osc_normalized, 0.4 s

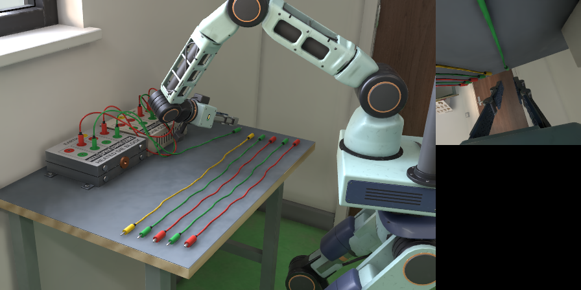R 419 -249 60, -47 -80 -38, 86 -51 4, 29. Base. Camera 200 1249 640, 15 -90 -40, -98 -18 3

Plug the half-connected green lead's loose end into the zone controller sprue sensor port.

[-0.022, -0.026, -0.087, 0.005, 0.068, 0.045, 0.57, 0.000, 0.000, 0.000]
